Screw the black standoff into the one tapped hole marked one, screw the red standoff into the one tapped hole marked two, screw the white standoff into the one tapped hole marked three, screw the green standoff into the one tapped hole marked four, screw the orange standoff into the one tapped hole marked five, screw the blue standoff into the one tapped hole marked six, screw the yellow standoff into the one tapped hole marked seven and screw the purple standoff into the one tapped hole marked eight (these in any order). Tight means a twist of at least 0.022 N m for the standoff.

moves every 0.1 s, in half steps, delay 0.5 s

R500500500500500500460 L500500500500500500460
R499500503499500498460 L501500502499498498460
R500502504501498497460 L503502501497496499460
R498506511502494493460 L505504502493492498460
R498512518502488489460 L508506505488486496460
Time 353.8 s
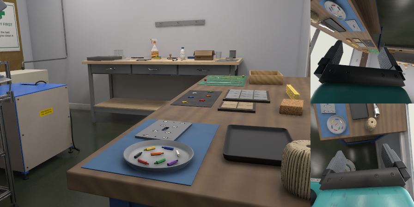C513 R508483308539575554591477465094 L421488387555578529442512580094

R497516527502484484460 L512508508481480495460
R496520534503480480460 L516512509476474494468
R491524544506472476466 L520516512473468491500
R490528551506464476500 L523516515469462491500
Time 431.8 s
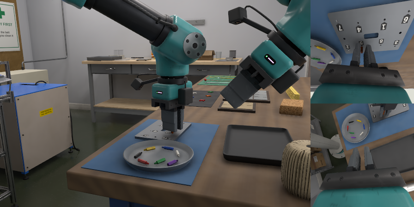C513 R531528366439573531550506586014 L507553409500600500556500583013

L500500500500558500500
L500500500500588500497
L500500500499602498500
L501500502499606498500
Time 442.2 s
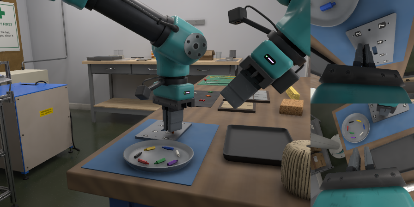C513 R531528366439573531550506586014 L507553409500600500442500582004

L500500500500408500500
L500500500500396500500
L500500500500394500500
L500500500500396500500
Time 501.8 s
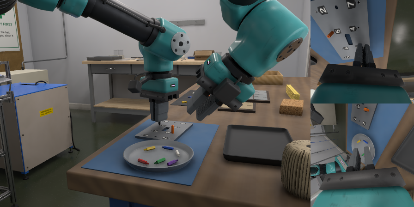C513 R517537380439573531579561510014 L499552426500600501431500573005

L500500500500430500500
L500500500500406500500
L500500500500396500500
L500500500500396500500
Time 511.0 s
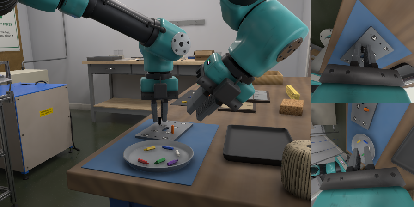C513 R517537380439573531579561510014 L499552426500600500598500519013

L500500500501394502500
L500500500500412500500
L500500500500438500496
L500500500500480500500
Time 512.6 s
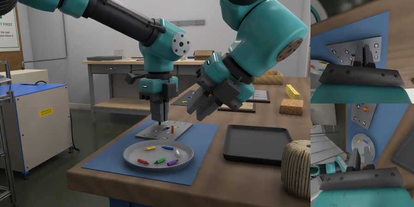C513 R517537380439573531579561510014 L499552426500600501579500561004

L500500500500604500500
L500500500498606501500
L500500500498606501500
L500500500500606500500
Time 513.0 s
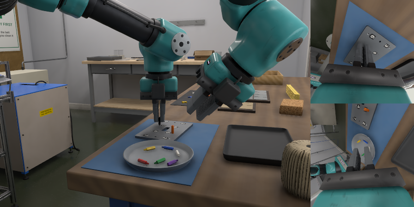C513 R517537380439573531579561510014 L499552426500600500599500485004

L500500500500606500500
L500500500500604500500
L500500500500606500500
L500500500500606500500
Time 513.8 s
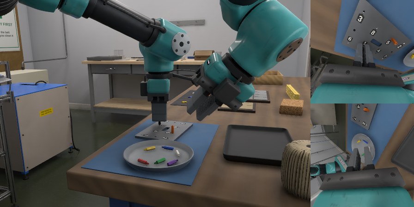C513 R517537380439573531579561510014 L499552426500600500483500401004

L500500500500604500500
L500500500500606500500
L501500502500604500500
L501500502500604500500
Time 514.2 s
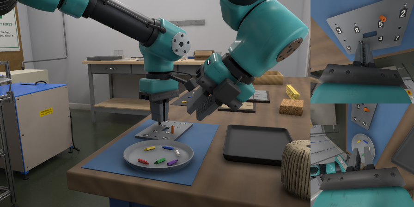C513 R517537380439573531579561510014 L499552426500600500424500435004

L500500500500594500500
L500500500500570500500
L500500500500544500500
hold
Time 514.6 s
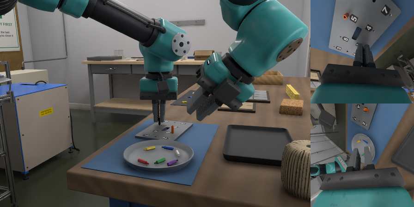C513 R517537380439573531579561510014 L499552426500600500402500519004

hold
L500500500498500501500
hold
hold
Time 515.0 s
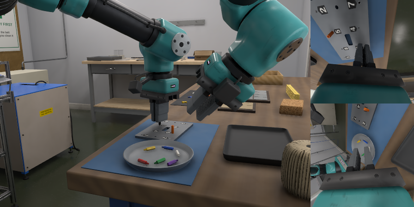C513 R517537380439573531579561510014 L499552426500600501431499572004

L500500500502480499510
L500500500502458499508
L500500500500430500500
L500500500500406500500
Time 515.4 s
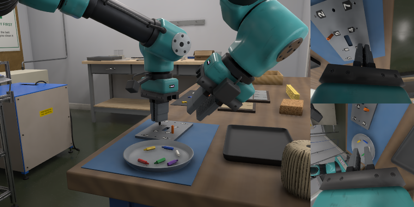C513 R517537380439573531579561510014 L499552426500600500435500576004

L500500500500396500500
L500500500500396500500
L500500500500396500500
L500500500500396500500
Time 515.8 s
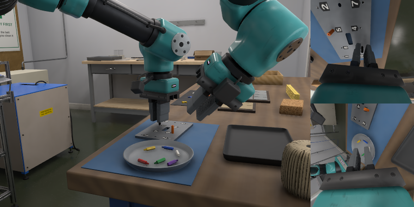C513 R517537380439573531579561510014 L499552426500600500420500560012

L500500500500394500500
L500500500500396500500
L500500500500396500500
L500500500501396502500
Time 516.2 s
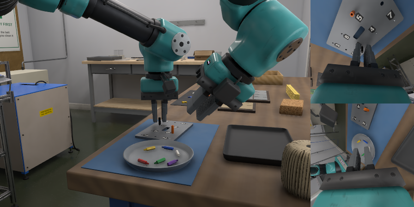C513 R517537380439573531579561510014 L499552426500600500401500486012

L500500500501394502500
L500500500500394500500
L500500500500396500500
L500500500500396500500
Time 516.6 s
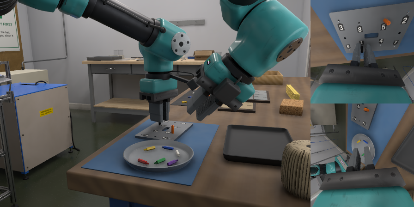C513 R517537380439573531579561510014 L499552426500600500441500419012

L500500500500396500500
L500500500500394500500
L500500500500394500500
L500500500500396500500
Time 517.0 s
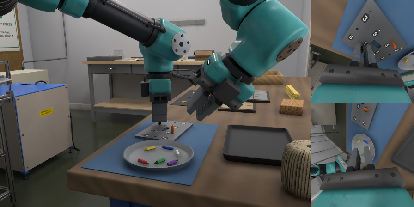C513 R517537380439573531579561510014 L499552426500600500517500401012

L500500500501396502500
L500500500501396502500
L500500500502396499500
L500500500502394499500
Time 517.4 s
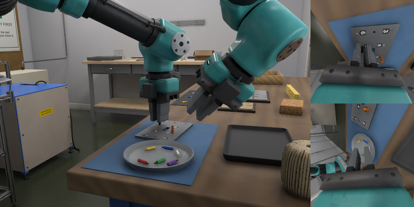C513 R517537380439573531579561510014 L499552426500600500576500435012

L500500500500396500500
L500500500500398500500
L500500500500396500500
L500500500500396500500
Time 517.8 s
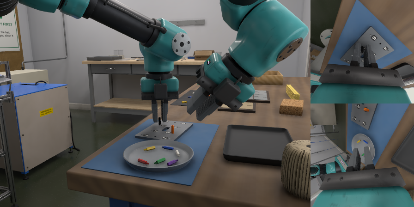C513 R517537380439573531579561510014 L499552426500600500598500519012

L500500500500394500500
L500500500500412500500
L500500500500438500496
L500500500500478500500
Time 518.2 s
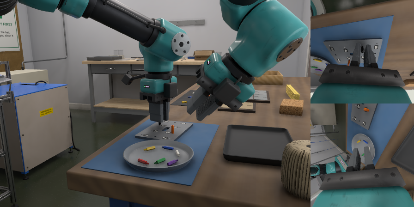C513 R517537380439573531579561510014 L499552426500600500556500583012

L500500500500520500500
L500500500500560500497
L500500500500588500500
L500500500500602500500
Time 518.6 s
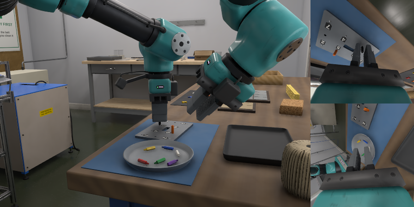C513 R517537380439573531579561510014 L499552426500600500488500599012

L500500500500606500500
L500500500500606500500
L500500500500606500504
L500500500500604500500
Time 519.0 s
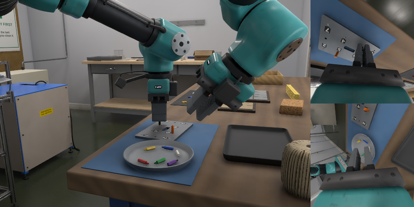C513 R517537380439573531579561510014 L499552426500600500512500599005

L500500500498604501500
L500500500498606501500
L500500500499604498500
L500500500499604498500
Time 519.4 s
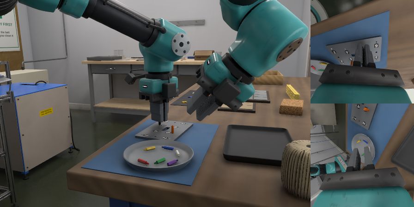C513 R517537380439573531579561510014 L499552426500600500580500560005

L500500500500606500500
L500500500501604502500
L500500500500604500500
L500500500500604500500
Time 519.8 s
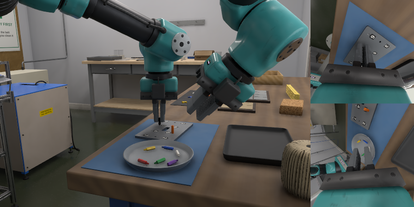C513 R517537380439573531579561510014 L499552426500600500599500486005

L500500500500606500500
L500500500500604500500
L500500500500606500500
L500500500500604500500
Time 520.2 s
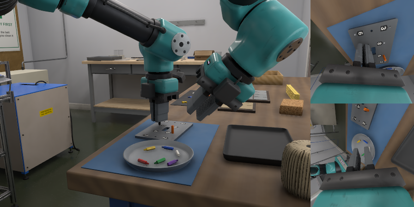C513 R517537380439573531579561510014 L499552426500600500559500419005

L500500500500604500500
L500500500500606500500
L500500500500604500500
L500500500500604500500
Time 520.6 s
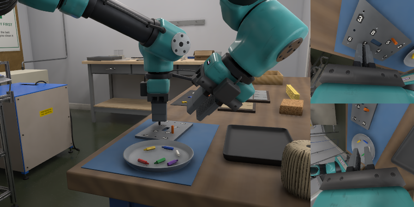C513 R517537380439573531579561510014 L499552426500600500492500400005

L500500500500604500500
L500500500500604500500
L500500500500604500500
L500500500500606500500
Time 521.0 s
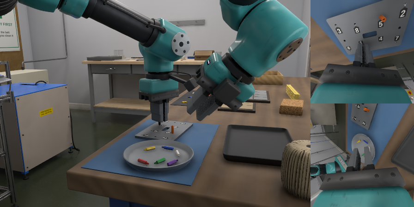C513 R517537380439573531579561510014 L499552426500600500417500444005

L500500500500594500500
L500500500500570500500
L500500500499544498500
L500500500499520498500
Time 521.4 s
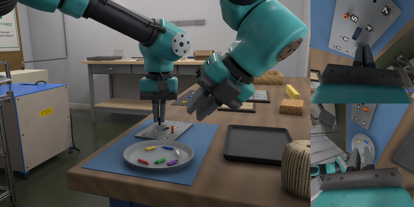C513 R517537380439573531579561510014 L499552426500600500400500509005

hold
hold
L500500500500480500510
L500500500500456500507
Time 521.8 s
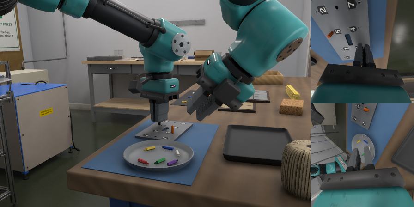C513 R517537380439573531579561510014 L499552426500600500431500573005

L500500500501430502500
L500500500501408502500
L500500500500396500500
L500500500500396500500
